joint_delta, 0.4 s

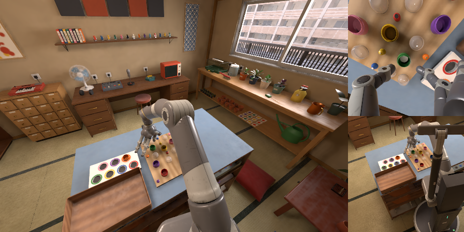R joints -4 50 14 79 -29 63 -132, 692 148 96, -2 2 -100, -71 71 3, 53, tips 0 -40 176, 30 124 157, 0 37 178, -30 124 157. Torso joints 791. Base. Camera 24 135 854, 77 -20 -61, -25 -97 0

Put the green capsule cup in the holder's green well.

R499502499501499497502501t500500500i500500500m500500500r500500500 B500500500
